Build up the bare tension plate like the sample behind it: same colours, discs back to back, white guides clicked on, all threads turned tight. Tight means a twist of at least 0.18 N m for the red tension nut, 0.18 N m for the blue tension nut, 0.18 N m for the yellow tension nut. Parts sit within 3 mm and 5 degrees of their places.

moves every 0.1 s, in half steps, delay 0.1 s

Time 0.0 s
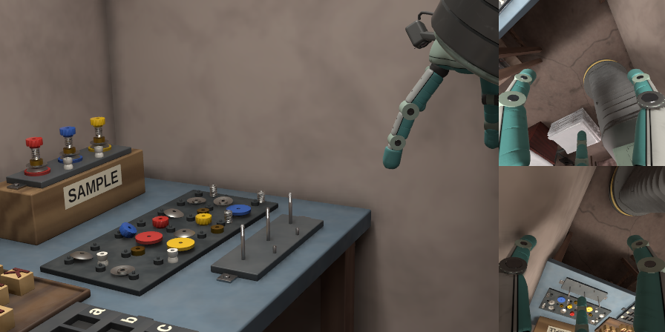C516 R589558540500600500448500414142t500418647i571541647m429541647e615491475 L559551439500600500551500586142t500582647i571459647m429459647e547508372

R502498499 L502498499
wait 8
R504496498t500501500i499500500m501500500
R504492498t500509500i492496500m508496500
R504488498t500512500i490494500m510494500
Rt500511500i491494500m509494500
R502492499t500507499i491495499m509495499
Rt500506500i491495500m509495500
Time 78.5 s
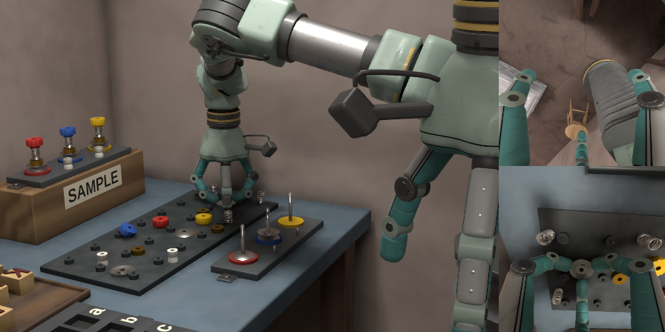C516 R490613584499600500417500445030t500477633i520511633m480512633e498522521 L540551363500600500442500581142t500582647i571459647m429459647e597508325

Rt500501498i496497497m504498497
Rt500502498i496497497m505498497
R504496500t500503498i495497497m505497497
R504484500t500504498i494497497m506497497
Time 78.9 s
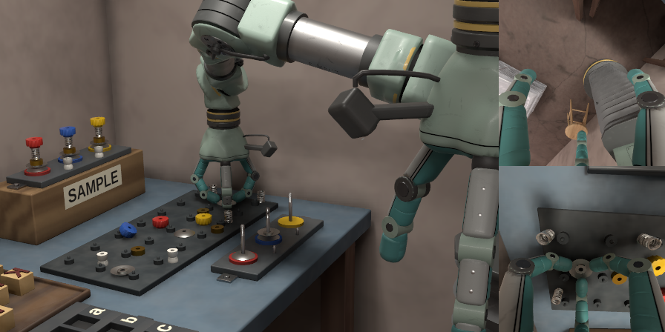C516 R490613584499600500417500445028t500476632i519510632m481511632e498522521 L540551363500600500442500581142t500582647i571459647m429459647e597508325

R504468498i493497496m506496496
R503438496t500505498m507496496
R503412489t500506497i492496495m508496495
R504396466500502500500i491496495m508495495
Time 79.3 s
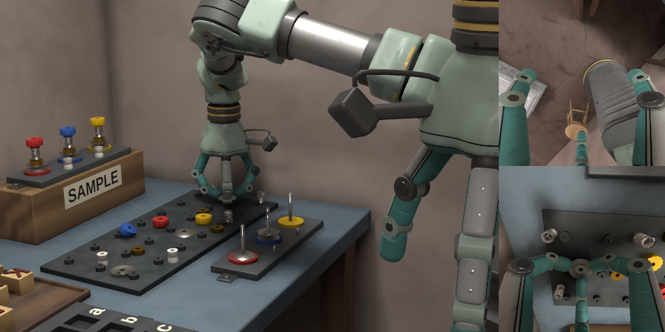C516 R491609584499600500417500445028t500476632i518510632m481510632e498520520 L540551363500600500442500581142t500582647i571459647m429459647e597508325

R511396437e500428425
R515422401500504500500e495432398
R519454376500504500500e493442381
R522480359e491458369
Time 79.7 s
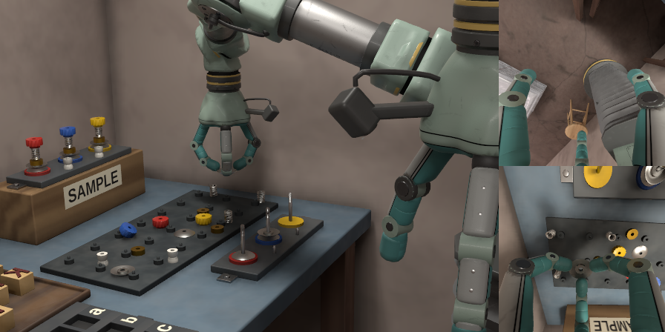C516 R492593573499600500416499446028t500476632i518510632m481510632e498507505 L540551363500600500442500581142t500582647i571459647m429459647e597508325

R522492352499504498500e494470362
R523496349499504498500e499478360
R524498351499504498500e505484358
R523498349e513488356
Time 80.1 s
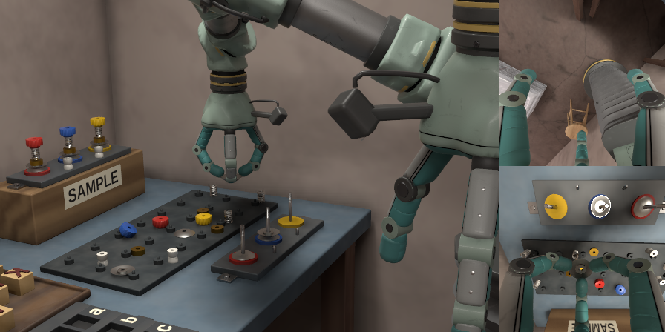C516 R494592553499600501415500448028t500476632i518510632m481510632e497503489 L540551363500600500442500581142t500582647i571459647m429459647e597508325

R523498353499504498500e521492357
R523504365
R520510385
R515520422498502501500
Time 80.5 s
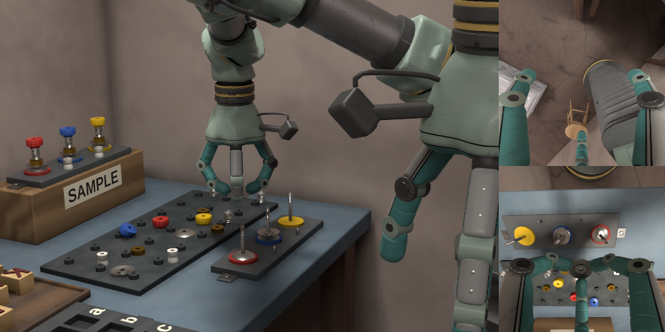C516 R497592529500600501414500449028t500476632i518510632m481510632e500501467 L540551363500600500442500581142t500582647i571459647m429459647e597508325

R508524457
R504522482
R502516495
hold
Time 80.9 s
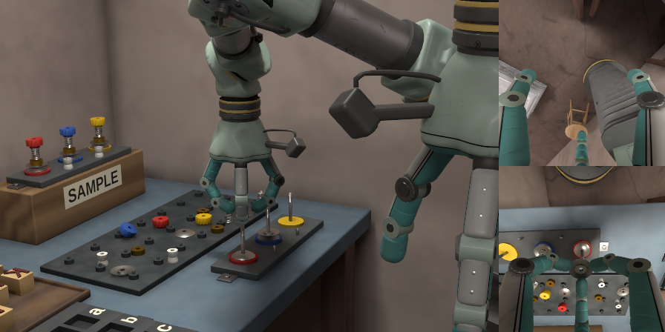C516 R498596519499600500413500450028t500476632i518510632m481510632e501504458 L540551363500600500442500581142t500582647i571459647m429459647e597508325

hold
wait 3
R502498499
R500500500
R500504500
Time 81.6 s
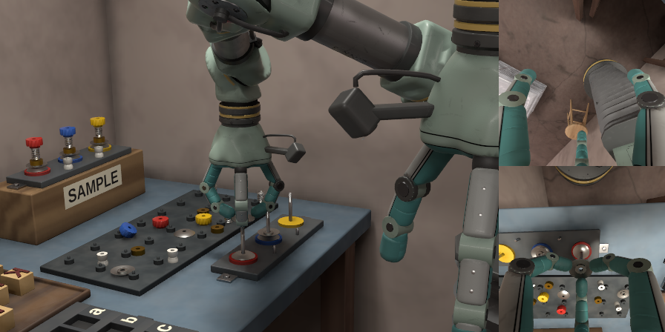C516 R498597519499600500413499450028t500476632i518510632m481510632e501504458 L540551363500600500442500581142t500582647i571459647m429459647e597508325

R502510499
R502518499
R503526501
R503540501
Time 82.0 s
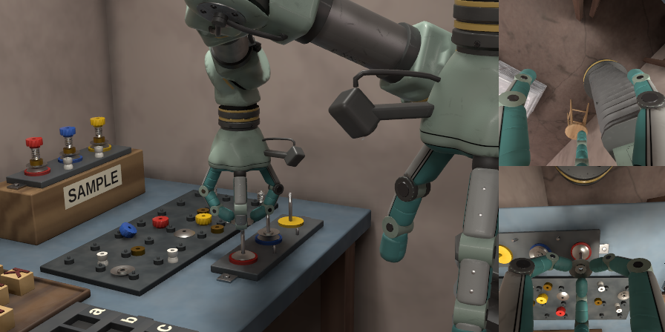C516 R498599519499600500413500450028t500476632i518510632m481510632e499507458 L540551363500600500442500581142t500582647i571459647m429459647e597508325

R503550501
R504552500
R503544501e483536502
Re490522499
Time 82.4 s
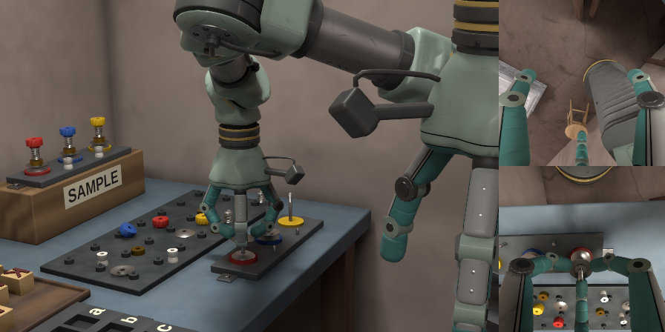C516 R498606519500600500413500450028t500476632i518510632m481510632e497512459 L540551363500600500442500581142t500582647i571459647m429459647e597508325

R502512499
hold
hold
hold
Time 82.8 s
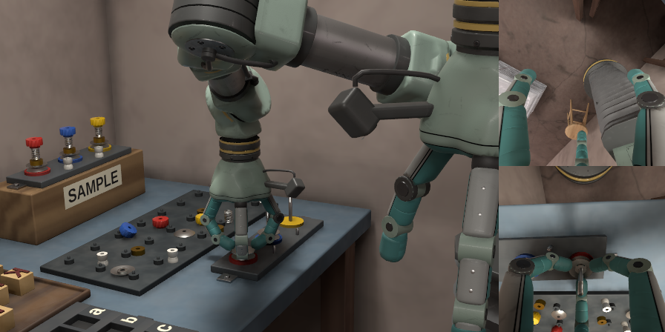C516 R498610519499600500413500450028t500476632i518510632m481510632e495514459 L540551363500600500442500581142t500582647i571459647m429459647e597508325

Rt500503498i496497498m504498498
Rt500501500i499500500m501500500
Rt500498500i501501500m499501500
Rt500497500i503502500m497502500
Rt500495500i504502500m496502500
Ri506503500m495503500
hold
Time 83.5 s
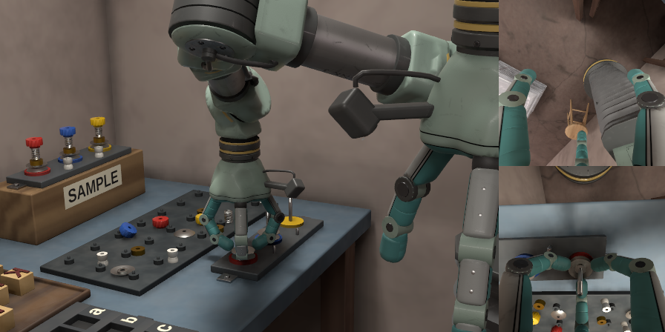C516 R498610519499600500413499450034t500473632i521512632m479512632e495515459 L540551363500600500442500581142t500582647i571459647m429459647e597508325

Ri503502500m497502500
R503488501
R503474501
R503446501
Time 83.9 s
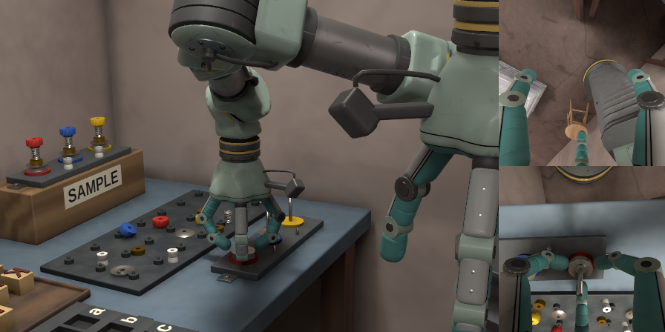C516 R498609519499600500413500450042t500471632i525514633m475514632e496514459 L540551363500600500442500581142t500582647i571459647m429459647e597508325

R504414500500498500500e533440485
R495404521500494500500e533430503
R483418557500490500500e517442543
R471448598502488499500e495468584
